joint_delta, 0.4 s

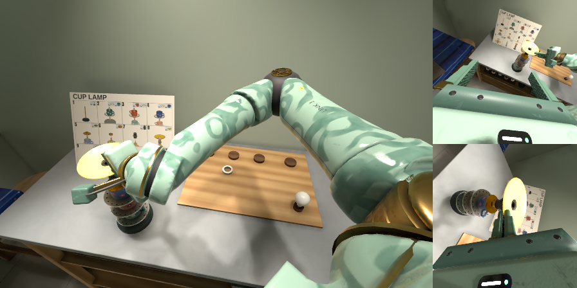R joints 96 34 -99 130 56 -98 -147, 503 -67 269, 81 18 -55, 54 12 83, 1. L joints 20 80 32 139 -104 85 -5, 386 278 469, 70 -48 -53, -56 -83 1, 110. Torso joints 331. Base. Head -39 40. Camera 135 -53 597, 59 -48 -64, -63 -78 0

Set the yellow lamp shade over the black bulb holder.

R495498497498494501502499 B500500500
